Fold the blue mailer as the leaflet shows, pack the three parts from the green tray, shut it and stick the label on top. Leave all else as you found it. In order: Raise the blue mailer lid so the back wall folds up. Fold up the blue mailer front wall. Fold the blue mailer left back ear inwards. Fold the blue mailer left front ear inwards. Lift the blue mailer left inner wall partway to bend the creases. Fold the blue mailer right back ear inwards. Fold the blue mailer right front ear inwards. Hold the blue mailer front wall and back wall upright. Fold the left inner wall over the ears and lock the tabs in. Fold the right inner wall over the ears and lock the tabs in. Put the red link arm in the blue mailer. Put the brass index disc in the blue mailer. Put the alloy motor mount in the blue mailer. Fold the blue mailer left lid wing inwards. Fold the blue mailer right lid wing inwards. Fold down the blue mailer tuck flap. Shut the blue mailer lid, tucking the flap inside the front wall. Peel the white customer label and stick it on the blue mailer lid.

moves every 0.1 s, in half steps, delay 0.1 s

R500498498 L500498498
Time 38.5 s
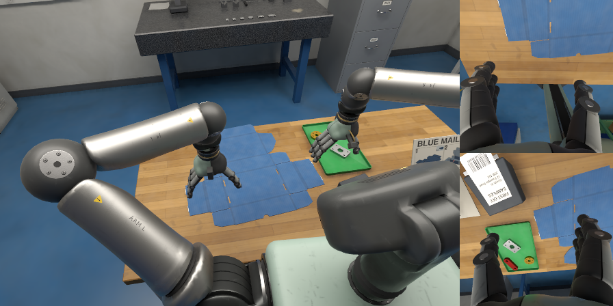C546 R587666406501600499400500493126t500425645i523574647m500574647r477574647e640577356 L483661369500600499600500507126t500576645i523426647m500426647r477426647e433574315

Lt500502499i500498499m500498499r500498499
Lt500510494i500490495m500490495r500490495
Lt500519488i500480489m500480489r500480489
Lt500524482i500476484m500476484r500476484
Lt500520484i500480486m500480486r500480486
hold
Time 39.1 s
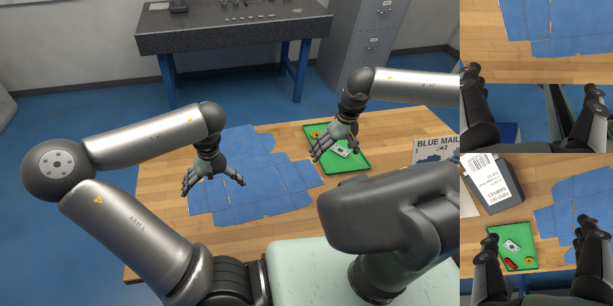C546 R587666406501600499400500493126t500425645i523574647m500574647r477574647e640577356 L483661369500600499600500507126t500593634i523406635m500406635r477406635e433574315

hold
hold
hold
R502496498 L502496498
R502490498e498492502 L502490498e502490504
R502480498e498482502 L502480498e502480504
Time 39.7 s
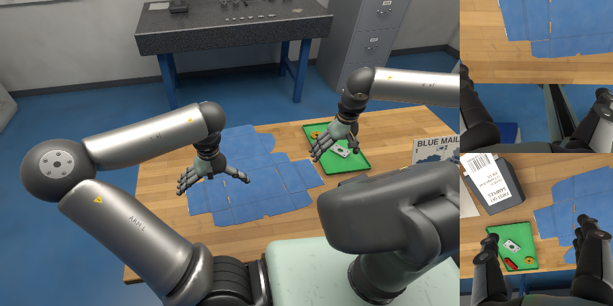C546 R587666406501600499400501493126t500425645i523574647m500574647r477574647e640577356 L483661369500600499600500507126t500603625i523398629m500398629r477398629e433574315

R500472496e498474504 L500470496e502472504
R500464496e498466504 L500462496e502464504
R500456498e498460502 L502456498e502458502
R502448498e496456500 L502450498e504456500
R502450498e496458500 L500450498e504458502
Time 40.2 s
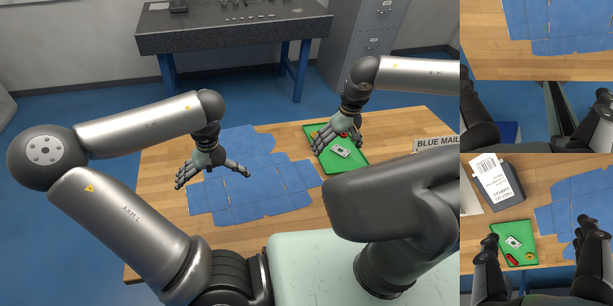C546 R587657406500600499400500493126t500425645i523574647m500574647r477574647e640569356 L483652369500600499600500507126t500603625i523398629m500398629r477398629e433566315

R500456498e496460502 L500456498e502460504
R500460498e498462504 L502460498e502460504
R500460498e498462504 L502458498e502458504
R502458496e498460502 L500458498e502458504
R502456496e498458502 L500456496e502458502
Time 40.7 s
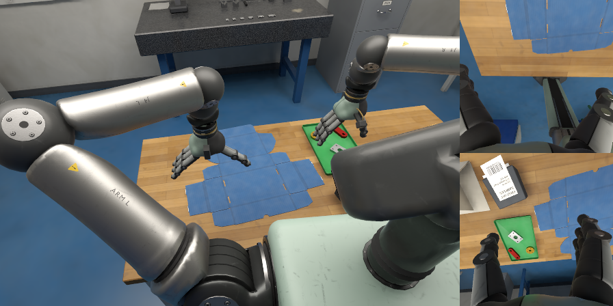C546 R587646406500600499400500493126t500425645i523574647m500574647r477574647e640557356 L483641369500600499600500507126t500603625i523398629m500398629r477398629e433554315

R500456496e498460502 L502456496e502458502
R500458498e496460504 L502458498e502458504
R502456498e496460504 L500456498e502458504
R502458498e498462504 L500458498e502460504
R500458498e498462502 L502458498e502460504
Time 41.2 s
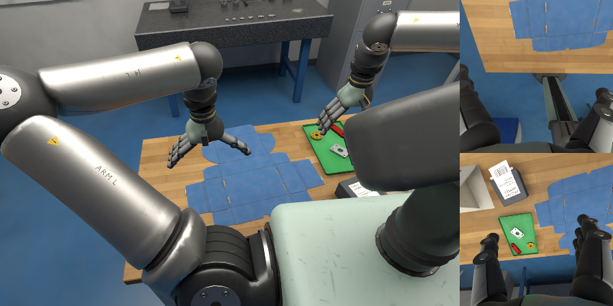C546 R587633406501600499400501493126t500425645i523574647m500574647r477574647e640546356 L483628369500600499600500507126t500603625i523398629m500398629r477398629e433543314

R500460498e496460504 L502460498e502460504
R500460496e496462504 L500460496e502460504
R502458496e498460502 L500458496e502458504
R502458498e498460502 L502458498e504458504
R502460498e498462504 L502458498e504460504
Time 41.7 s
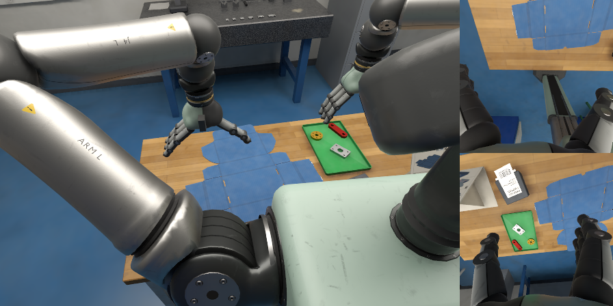C546 R587622406501600499400501493126t500425645i523574647m500574647r477574647e640534356 L483617369500600499600500507126t500603625i523398629m500398629r477398629e433532314

R500460498e496462504 L500458498e502460504
R500458498e496460504 L500458498e502458504
R500454496e498458502 L502456496e502458504
R502456496e498460502 L502456496e502458504
R502460496e498462504 L500460496e502460504
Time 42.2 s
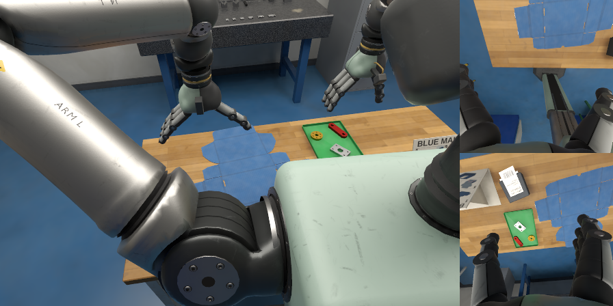C546 R587610406501600499400500493126t500425645i523574647m500574647r477574647e640523356 L483605369500600499600500507126t500603625i523398629m500398629r477398629e433520314

R502466498e497464506 L500466498e501460506
R500476498e497470506 L502474498e501468508
R500484498e498482504 L502484498e501480506
hold
hold
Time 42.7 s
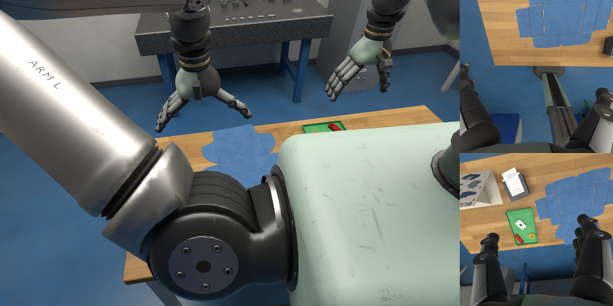C546 R587603406501600499400500493126t500425645i523574647m500574647r477574647e640514356 L483598369500600499600500507126t500603625i523398629m500398629r477398629e433511315

hold
hold
hold
hold
B499502499
B496506496
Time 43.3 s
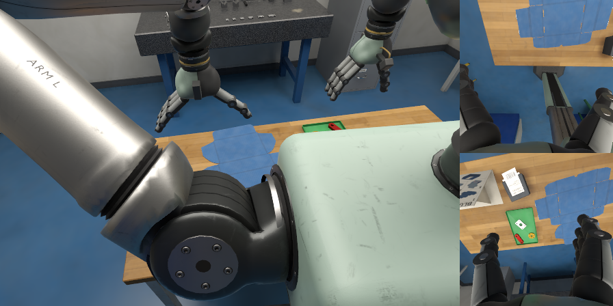C546 R587602406500600499400500493126t500425645i523574647m500574647r477574647e640514356 L483598369500600499600500507126t500603625i523398629m500398629r477398629e433511315

B493511493
L497496494 B490515490
B487519487
B484523484
B482527482
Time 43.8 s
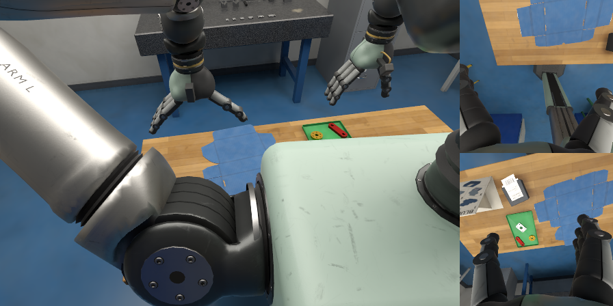C546 R585602399500600499400500497126t500425645i523574647m500574647r477574647e637514348 L480597366500600499600500503126t500603625i523398629m500398629r477398629e428511314

B480531480
B478534477
B475538475
B473541473
B471545471
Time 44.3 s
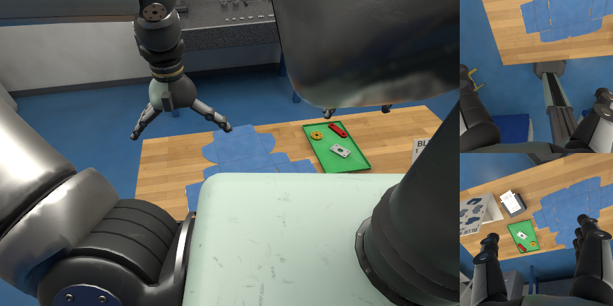C546 R578603383500600499400500505126t500425645i523574647m500574647r477574647e626514329 L470597359500600499600500495126t500603625i523398629m500398629r477398629e415511311

B470548468
B468550466
B466553465
B465554465
B464557463
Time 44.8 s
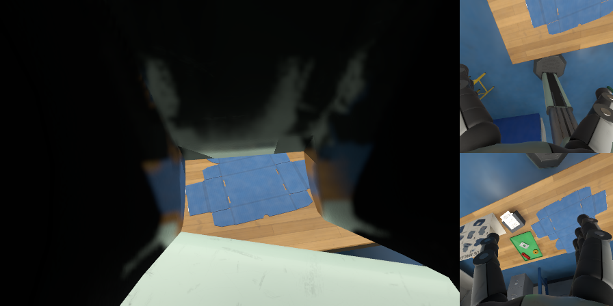C546 R565602360500600499402500518126t500425645i523574647m500574647r477574647e606514301 L455597350500600499598500482126t500603625i523398629m500398629r477398629e395511310

B463558461
B463559461
B463560461
B462562459
B461562459
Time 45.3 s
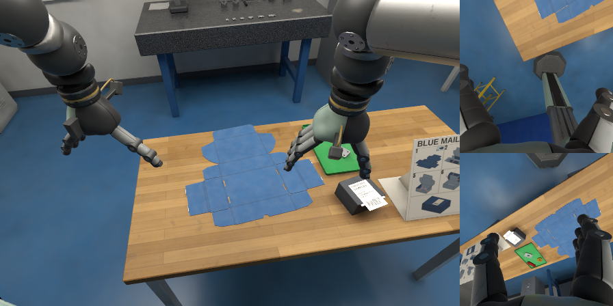C546 R548602338500600499405500531126t500425645i523574647m500574647r477574647e578514272 L438597343500600499595500469126t500603625i523398629m500398629r477398629e371511312

B461562459
B461561460
B461561460
B461561460
B463559460
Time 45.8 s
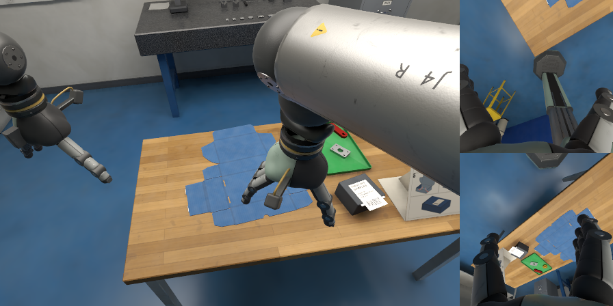C546 R523602313500600499412500547126t500425645i523574647m500574647r477574647e544514245 L415597337500600499588500453126t500603625i523398629m500398629r477398629e346511317

B464558461
B464557463
B466554465
B467552466
B468549467
